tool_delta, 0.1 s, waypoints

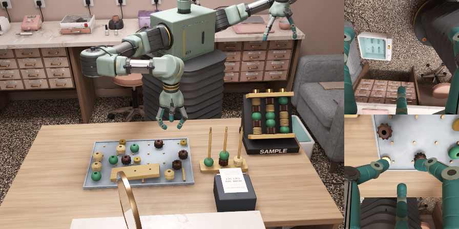R -15 714 1037, 0 100 0, -89 0 46, 46, tips 0 -31 147, 27 15 147, -27 16 147. L 475 519 1477, 0 100 0, -78 0 -62, 142, tips 0 82 147, 71 -41 147, -71 -41 147. Base. Camera 859, -1 54 84, 100 2 0

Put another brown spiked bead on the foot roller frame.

R501563558501499499499i499500500m500500500 L500500500500500500500 B500500501
